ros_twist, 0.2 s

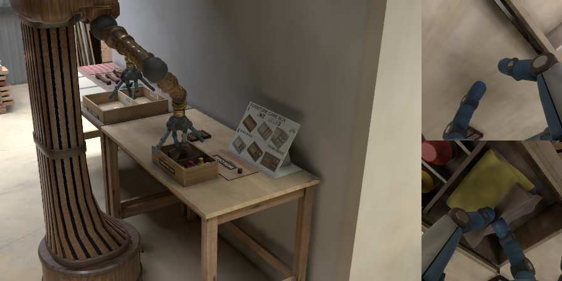R 379 -427 961, 0 0 -100, 0 100 0, 1, tips 0 -7 179, 138 0 164, 0 14 179, -136 0 165. L 439 266 1038, 0 0 -100, -1 100 0, 32, tips 0 26 179, 146 0 158, 0 -26 179, -146 0 158. Base. Camera -839 -2602 2045, 50 77 -39, 84 -54 1

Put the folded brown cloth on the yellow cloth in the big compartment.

right_twist: {linear: {x: 0.001, y: -0.048, z: -0.047}, angular: {x: 0.00, y: 0.00, z: 0.00}}
right_gripper: {position: 0.000}
right_thumb: {thumb_x: 0.000, thumb_y: 0.000, thumb_z: 0.000}
right_index: {index_x: 0.000, index_y: 0.000, index_z: 0.000}
right_middle: {middle_x: 0.000, middle_y: 0.000, middle_z: 0.000}
right_ring: {ring_x: 0.000, ring_y: 0.000, ring_z: 0.000}
left_twist: {linear: {x: 0.000, y: 0.000, z: 0.000}, angular: {x: 0.00, y: 0.00, z: 0.00}}
left_gripper: {position: 0.032}
left_thumb: {thumb_x: 0.000, thumb_y: 0.000, thumb_z: 0.000}
left_index: {index_x: 0.000, index_y: 0.000, index_z: 0.000}
left_middle: {middle_x: 0.000, middle_y: 0.000, middle_z: 0.000}
left_ring: {ring_x: 0.000, ring_y: 0.000, ring_z: 0.000}
cmd_vel: {linear: {x: 0.000, y: 0.000}, angular: {z: 0.00}}
